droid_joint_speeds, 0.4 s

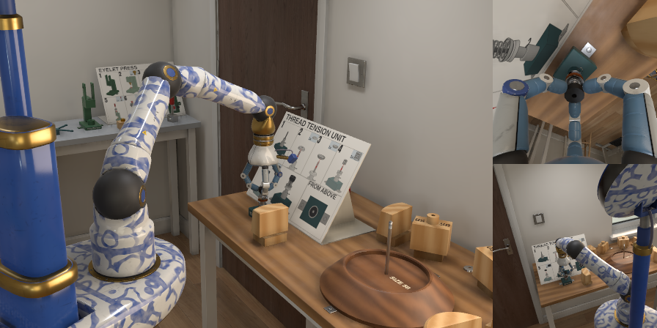R joints -29 50 -48 82 39 65 172, 599 0 85, 0 0 -100, -96 29 0, 25, tips 0 -20 132, 18 10 132, -18 10 133. Torso joints 488. Base. Camera -723 -926 719, 76 57 -32, 60 -80 0

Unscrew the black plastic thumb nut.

[0.07, -0.05, 0.13, -0.01, -0.11, -0.04, -0.53, 0.94, 0.000, 0.001, -0.002, -0.009, -0.004, -0.004, 0.009, -0.004, -0.003, 0.000, 0.000, 0.000, 0.000]
